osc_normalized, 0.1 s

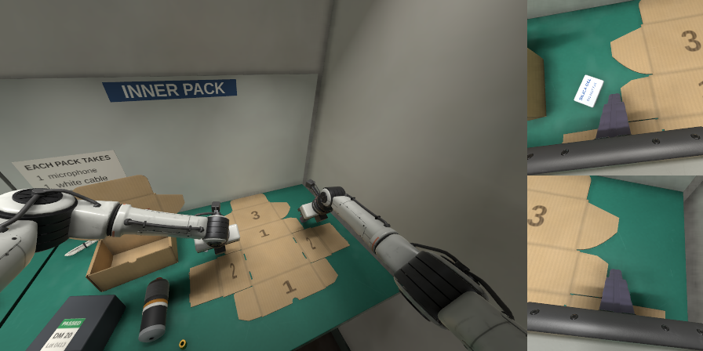R 727 -89 16, 44 23 -87, 48 -88 1, 0. L 553 233 16, 44 25 -87, 48 -88 -1, 0. Base. Camera 158 11 590, 84 11 -53, 13 -99 0

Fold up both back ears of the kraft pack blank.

[-0.002, 0.005, 0.000, 0.000, 0.000, 0.000, 1.00, 0.000, 0.000, 0.000, 0.000, 0.000, 0.000, 1.00, 0.000, 0.000, 0.000]
